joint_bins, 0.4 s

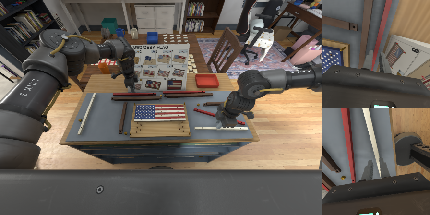R joints 95 47 -121 126 -66 -12 76, 395 -310 68, 0 1 -100, -100 1 0, 19. L joints 92 8 -123 56 -63 20 53, 648 184 69, 0 0 -100, 100 2 0, 19. Torso joints 796. Base. Head 0 56. Camera 121 -1 639, 56 0 -83, 0 -100 0

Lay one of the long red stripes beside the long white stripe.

130 146 127 126 127 129 108 44 128 128 128 128 128 128 128 44 128 128 128 128 128 128
